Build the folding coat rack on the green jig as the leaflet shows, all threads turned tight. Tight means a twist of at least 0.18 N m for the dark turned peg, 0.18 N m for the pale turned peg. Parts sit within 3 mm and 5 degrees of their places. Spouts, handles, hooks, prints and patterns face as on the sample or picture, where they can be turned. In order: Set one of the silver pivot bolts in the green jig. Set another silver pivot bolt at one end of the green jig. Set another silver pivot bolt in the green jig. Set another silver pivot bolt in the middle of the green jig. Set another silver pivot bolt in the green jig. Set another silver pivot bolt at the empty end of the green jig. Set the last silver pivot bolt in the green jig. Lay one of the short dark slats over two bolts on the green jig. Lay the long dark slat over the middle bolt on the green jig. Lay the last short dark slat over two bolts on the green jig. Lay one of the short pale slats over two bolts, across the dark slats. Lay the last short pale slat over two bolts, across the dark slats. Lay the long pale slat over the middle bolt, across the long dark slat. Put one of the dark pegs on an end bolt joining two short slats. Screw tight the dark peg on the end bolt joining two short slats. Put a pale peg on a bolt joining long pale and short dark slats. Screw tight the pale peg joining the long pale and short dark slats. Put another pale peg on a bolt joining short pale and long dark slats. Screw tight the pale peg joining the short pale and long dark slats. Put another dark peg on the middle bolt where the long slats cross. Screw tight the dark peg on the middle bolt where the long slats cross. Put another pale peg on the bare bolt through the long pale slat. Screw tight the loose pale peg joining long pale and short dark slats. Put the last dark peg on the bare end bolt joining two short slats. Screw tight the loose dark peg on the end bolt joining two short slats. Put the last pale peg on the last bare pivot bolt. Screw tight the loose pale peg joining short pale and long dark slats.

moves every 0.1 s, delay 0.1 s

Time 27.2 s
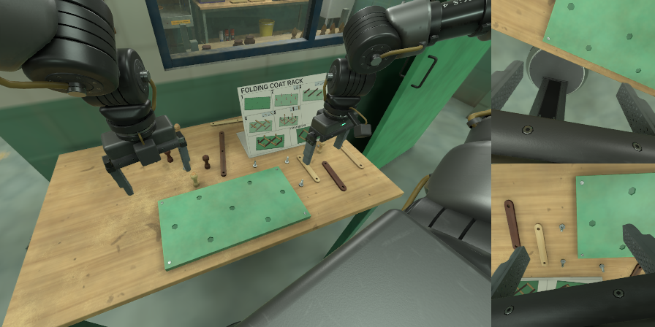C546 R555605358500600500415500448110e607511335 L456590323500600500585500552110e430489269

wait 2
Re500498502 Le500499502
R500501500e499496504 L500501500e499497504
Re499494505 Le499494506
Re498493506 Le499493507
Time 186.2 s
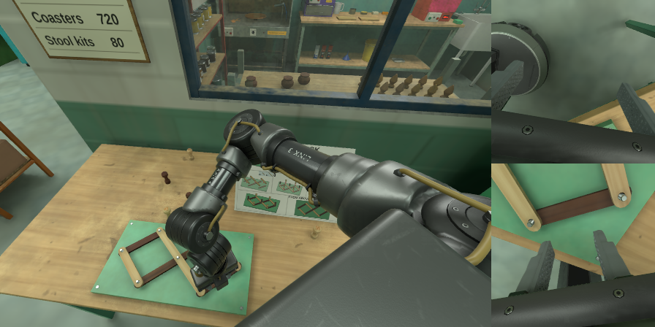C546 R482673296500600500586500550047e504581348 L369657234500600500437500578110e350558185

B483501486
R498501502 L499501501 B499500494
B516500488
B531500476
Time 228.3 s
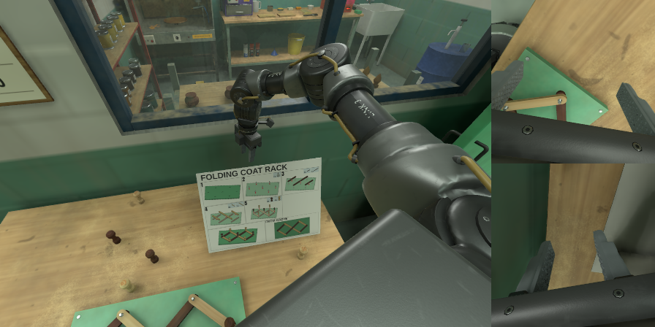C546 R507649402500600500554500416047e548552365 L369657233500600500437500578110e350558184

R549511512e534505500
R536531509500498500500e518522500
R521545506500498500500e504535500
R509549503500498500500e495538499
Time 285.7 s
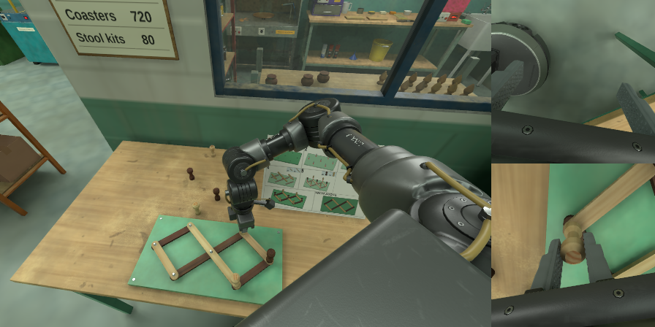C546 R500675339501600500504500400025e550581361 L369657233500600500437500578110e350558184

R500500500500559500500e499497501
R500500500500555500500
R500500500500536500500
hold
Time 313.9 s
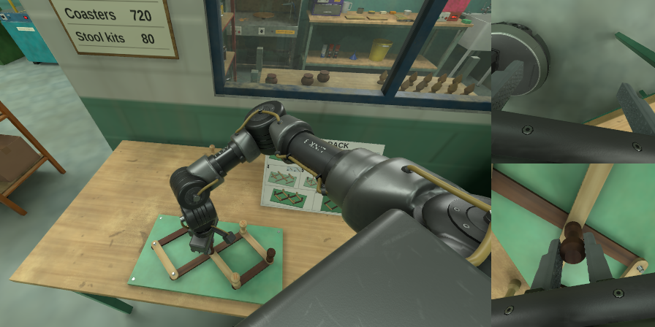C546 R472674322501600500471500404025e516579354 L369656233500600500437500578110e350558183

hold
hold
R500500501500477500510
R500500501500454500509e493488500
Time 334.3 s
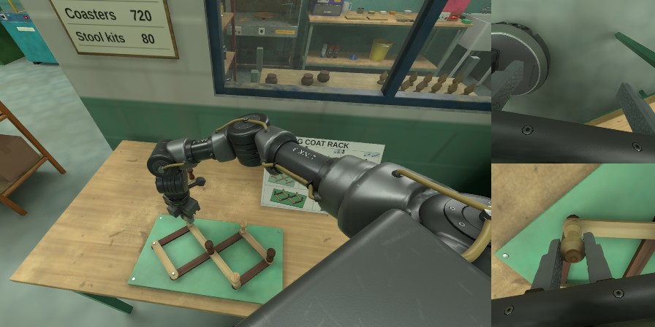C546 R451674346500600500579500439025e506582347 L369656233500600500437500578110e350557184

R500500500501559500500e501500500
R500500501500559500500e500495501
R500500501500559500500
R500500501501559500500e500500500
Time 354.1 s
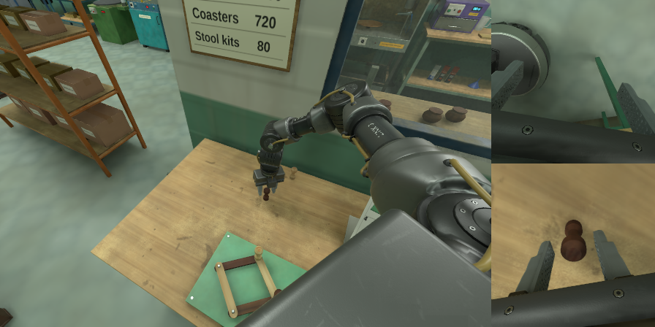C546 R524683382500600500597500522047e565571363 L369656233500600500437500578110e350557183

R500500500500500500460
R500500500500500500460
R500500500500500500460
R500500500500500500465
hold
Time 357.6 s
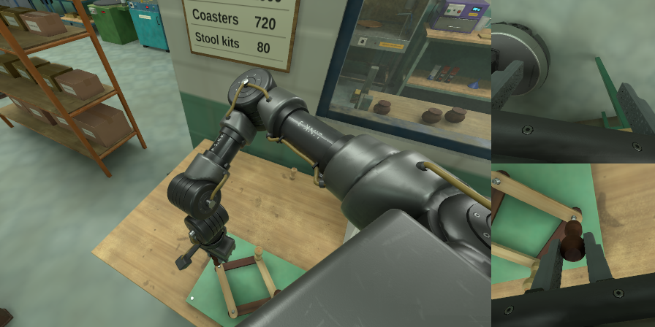C546 R480662309500600500412500547025e508560353 L369657233500600500437500578110e350558184

R501521501
R501523501e498516497
R500518500e498514497
R500511500e499508498
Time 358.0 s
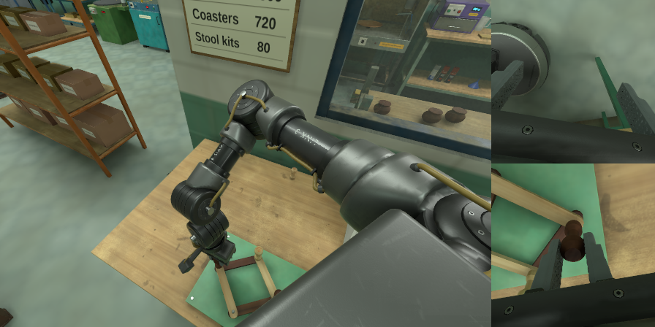C546 R481670310501600500412501547025e508566352 L369656233500600500438500578110e350557184

R500507500e500505499
R500506500e500505499
R500504500
hold
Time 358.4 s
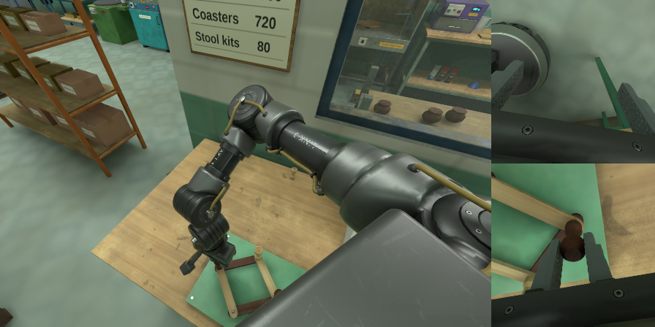C546 R481673310501600500412501547025e508569352 L369656233500600500438500578110e350557184

hold
R500502500500523500500
R500502500500546500500
R500502500501558500500
R500502500501559501500
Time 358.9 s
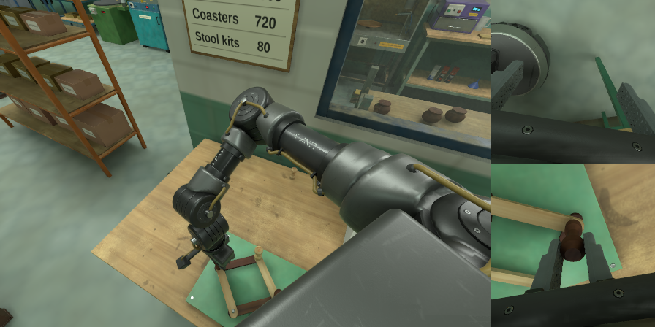C546 R481673310501600500437501578025e509571352 L369656233500600500437500578110e350557184

R500502501501560501500e505509501
R500502501500560500500
R500502501500560500500
R500502501501560500500
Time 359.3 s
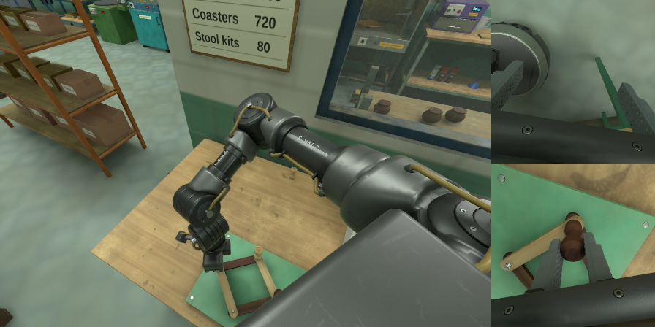C546 R480673310501600500505500600025e511574353 L369656233500600500437500578110e350557184

R501502501501560500500
R501502502501559500500
R501502502501560500500e504507500
R501502502501560500500
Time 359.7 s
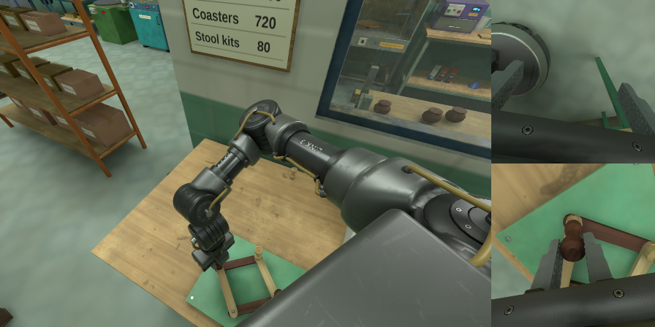C546 R480673310500600500577500564025e514578353 L369656233500600500437500578110e350557184

R501502501501559499500e496497499
R501502501500560499500
R501502501500560499500e500502500
R502502501500560499500e500501500
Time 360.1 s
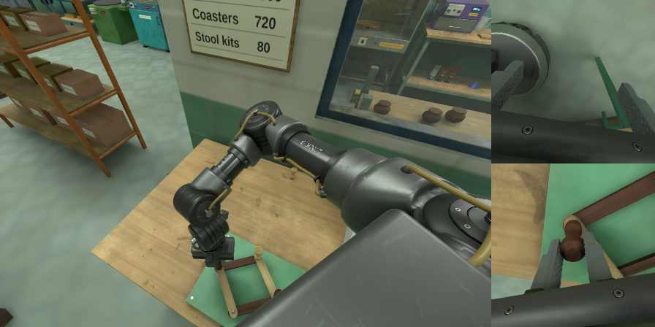C546 R480673310500600500597500475025e515579353 L369656233500600500437500578110e350557184

R502502501500560499500e496496499
R502502501500559499500
R502502500501559499500
R502502500500559499500e498499499
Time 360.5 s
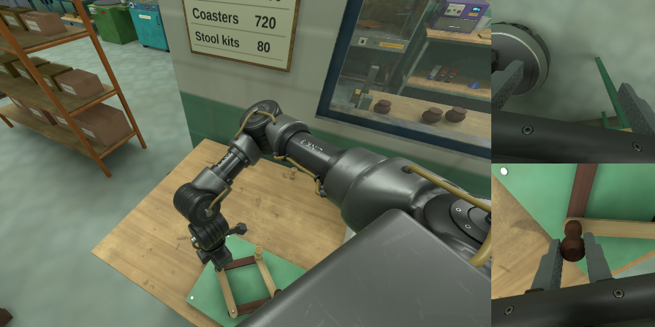C546 R480673310500600500555500417025e514578353 L369656233500600500437500578110e350557184

R502502500500560500500e497495500
R501502500500556500500
R501502500500536499500
R501502500499515499500
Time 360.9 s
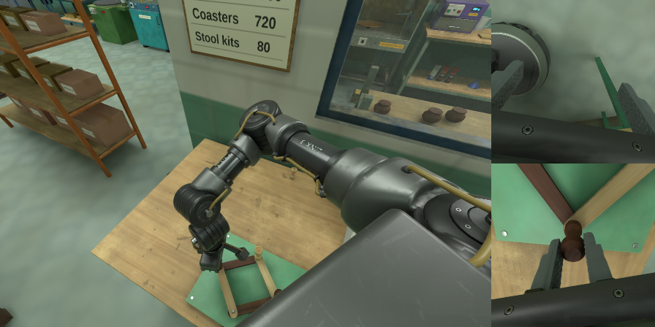C546 R480673310500600501470501404025e514579353 L369656233500600500437500578110e350557184

hold
R501502500500501500500
hold
hold
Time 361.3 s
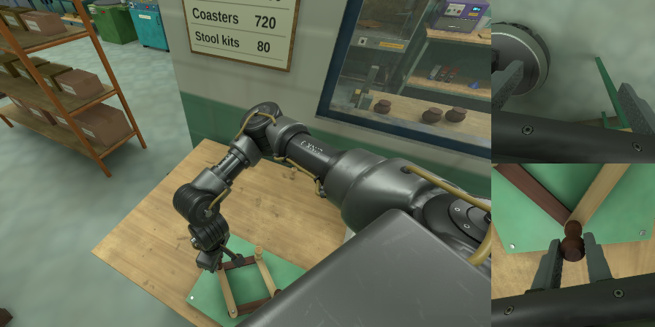C546 R480673310500600500464500407025e514579353 L369656233500600500437500578110e350557184

R500500500
hold
hold
hold
R501501500500477500510
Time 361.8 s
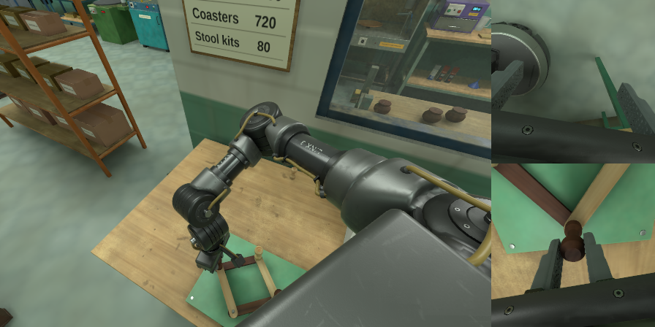C546 R480673310501600500464500407025e514579353 L369656233500600500437500578110e350557184

R501501500500454500509
R501501500500442500500e495491500
R501500500500441500500
R500500500500441500500
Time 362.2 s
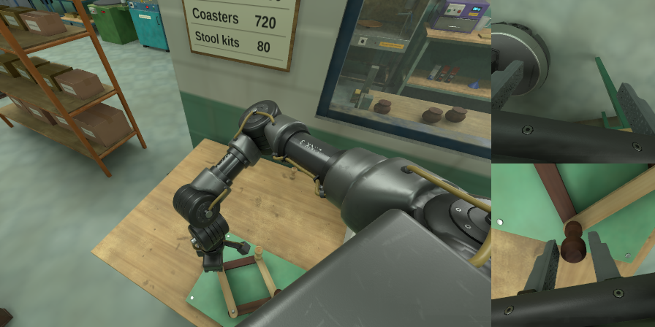C546 R481673310500600500515500401035e513577353 L369656233500600500437500578110e350557184

R500500500500441500500
R500500500499441500500e494489499
R501500500500441499500
R500500500500441500500
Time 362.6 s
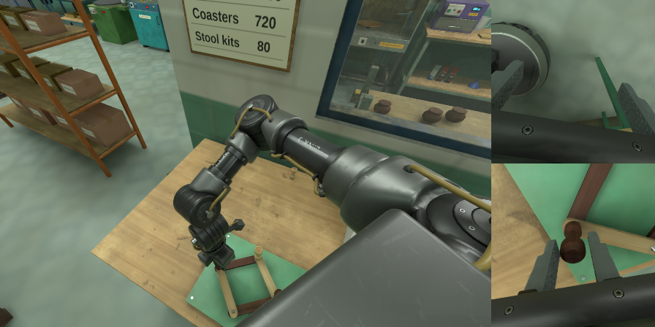C546 R481673310500600500588500453034e510572352 L369656233500600500437500578110e350557184

R500500500500441500500
R500500501500442500500e494490499
R500500500500442500500
R500500500500441500500
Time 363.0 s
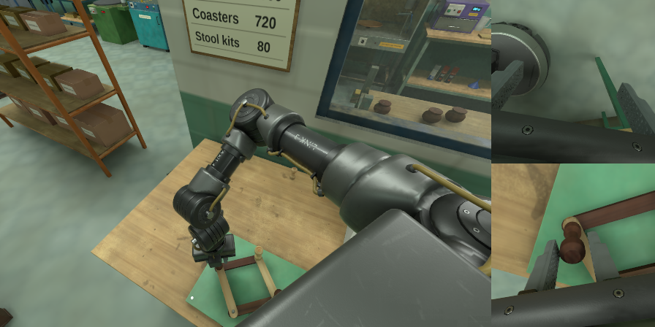C546 R481673310500600500597499525034e508570352 L369656233500600500438500578110e350557184

R500499500499441500500
R501500500499441500500e501500500
R500500500500442500500
R500500500500441500500
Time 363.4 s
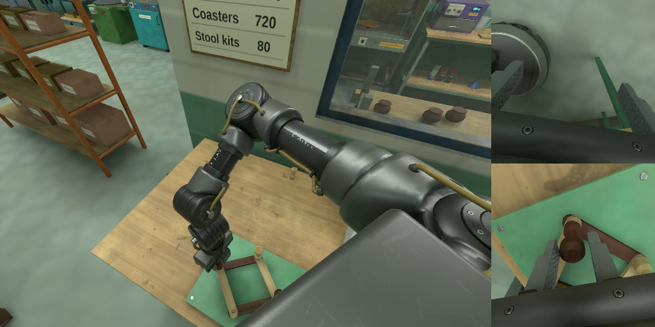C546 R481673310501600500547500588034e507567351 L369656233500600500437500578110e351557184

R500500500500441500500e501502500
R500500500500442500500
R501500500500442500500
R500500500500441500500e500499501
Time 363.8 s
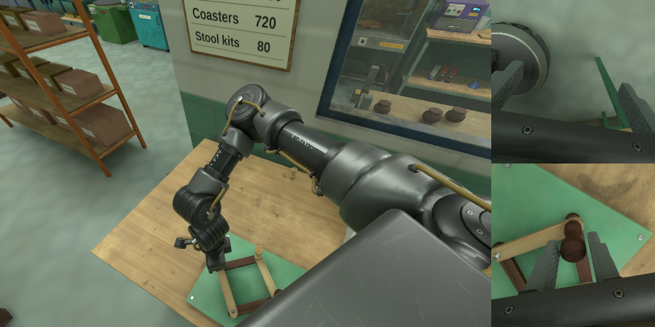C546 R481674310501600500466500594034e507568351 L369656233500600500437500578110e350557184

R500500500499441500500e503503501
R500500500499441500500
R500500500500441500500e498498499
R501500500500441500500e501502500
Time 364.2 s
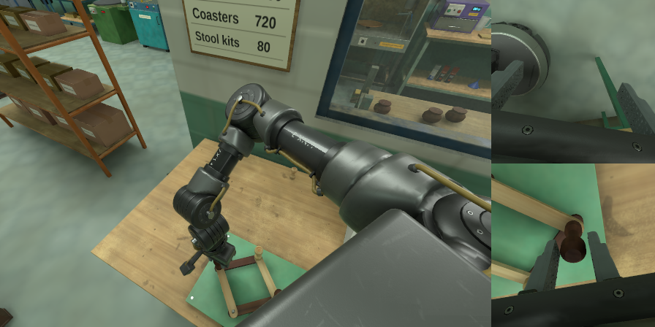C546 R481674310500600500407500538034e507567351 L369656233500600500437500578110e350557184

R501500500500449500466
R500500501500488500500
R500500500500530500500
R500500500500553500500
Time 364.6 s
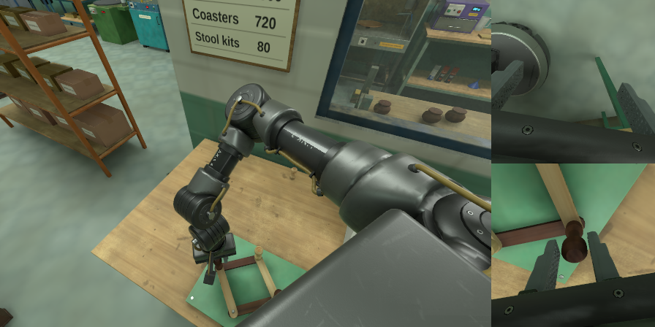C546 R481674310500600500401500488026e507569351 L369656233500600500437500578110e350557184

R500500500500558500500
R500500500500559500500
R500500500501559500500
R500500500501558500500
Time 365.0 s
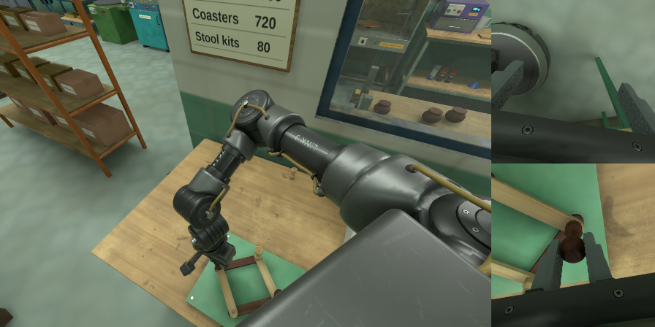C546 R481674310501600500423501564025e510573352 L369656233500600500437500578110e350557184

R500500501501559500500
R500500501501560501500e505507501
R500500501501559500500
R500500501501559500500
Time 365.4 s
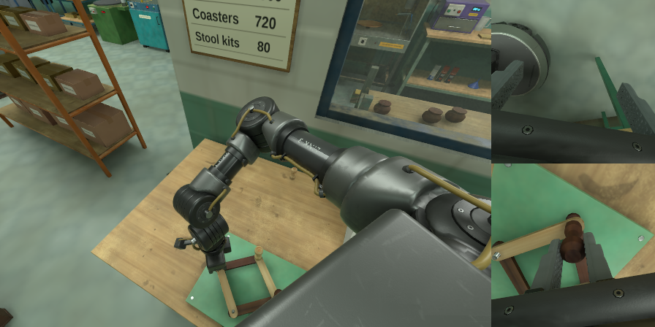C546 R481674310501600500485501599025e512576353 L369656233500600500437500578110e350557184

R501500501501559500500
R501500501501559500500
R501500501501558500500e500503499
R501500501501558500500e494493499
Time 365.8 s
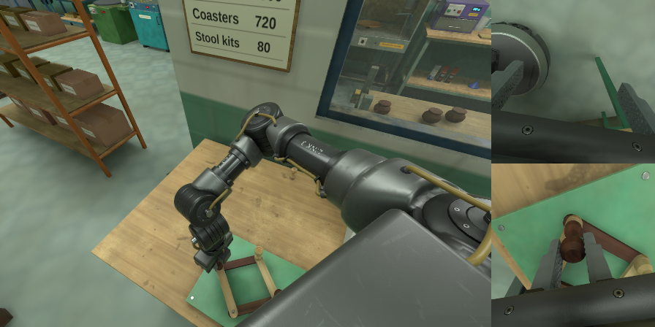C546 R481674310500600499564500577025e515580353 L369656233500600500437500578110e351557184

R501500501501559499500
R501500501501559499500
R501500501501559499500e497499499
R501500501500559499500e495494499
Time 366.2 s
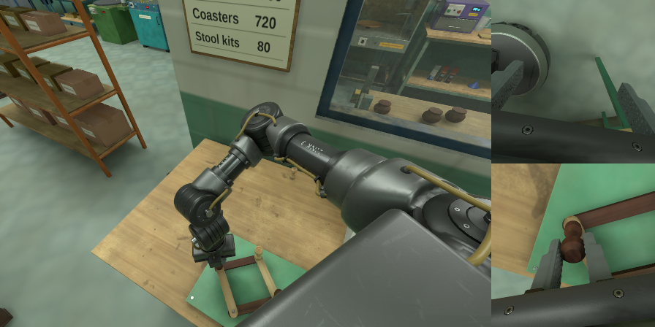C546 R481674310500600500600500495025e515580353 L369656233500600500437500578110e351557184

R501500501500559499500
R501500500501559500500
R501500500501559500500e497498499
R501500500500560500500e495492500
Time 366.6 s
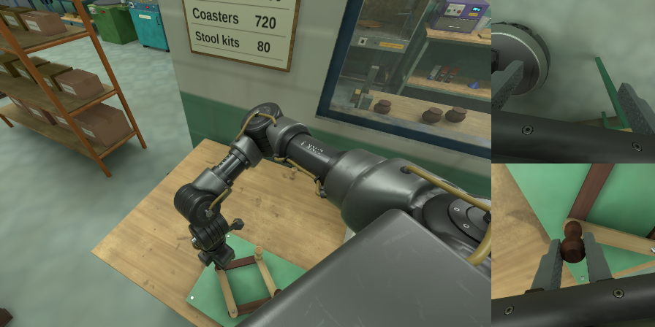C546 R481674310500600500571500430025e515580353 L369656233500600500437500578110e351557184

R501500501500559499500
R501500500500559499500
R501500500500554500500
R501500500500535500500
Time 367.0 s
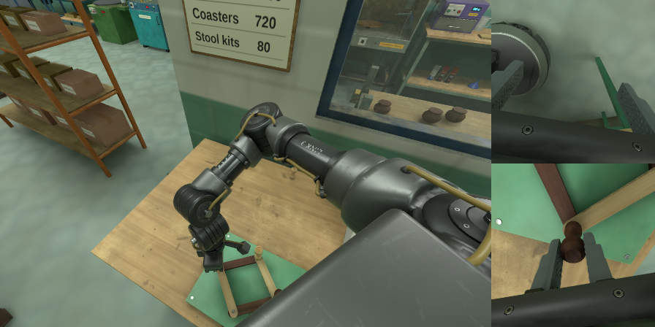C546 R481674310500600500485500401025e516581353 L369656233500600500437500578110e351557184

R501500501500514500500
hold
hold
hold
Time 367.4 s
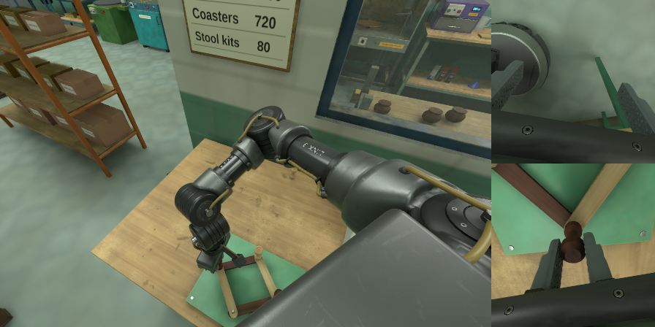C546 R481674310500600499464499407025e516582353 L369656233500600500437500578110e350557184

R500500500501477499510
R500500500501454500509e492491499
R500500500500442500500
R501500501500441500500
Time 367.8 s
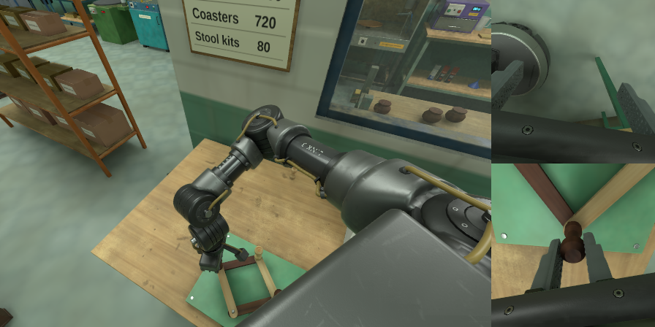C546 R481674310500600500504500400033e514579353 L369656233500600500437500578110e350557184

R500500500500441500500
R500500500500441500500e492490498
R500499499500441500500
R500499500500441500500
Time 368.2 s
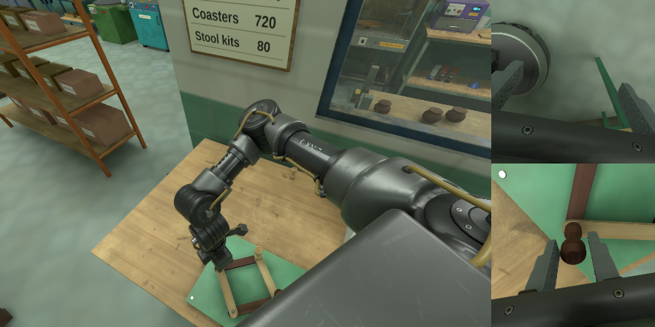C546 R481674310500600500577500436034e512575353 L369656233500600500437500578110e350557183

R501500500500441500500
R500500501500442500500e493490498
R500500500500441500500
R500500500500442500500
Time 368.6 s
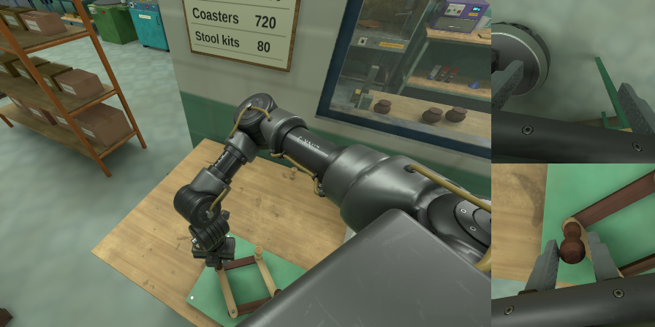C546 R481674310501600500599499515034e509572352 L369656233500600500437500578110e350557184

R501500499500442500500e493490498
R500500499500441500500
R500500500500440500500
R500499501499441500500e498495499
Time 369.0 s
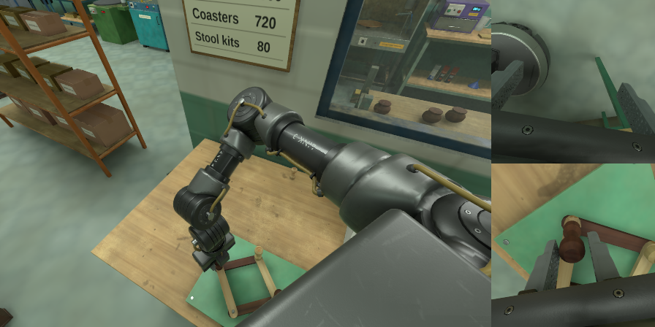C546 R481674310500600500564499577034e507569351 L369656233500600500437500578110e350557184

R501500500499442500500e502500501
R501500500500442500500
R500500500500441500500
R499499500500441500500e502503501
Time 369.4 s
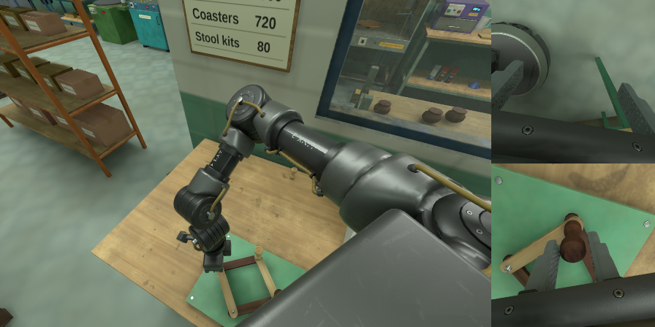C546 R481674310500600500487500599034e507568351 L369656233500600500437500578110e350557184

R500500500500441500500
R501500500500441500500
R500500501500441500500e501502500
R500500500500441500500
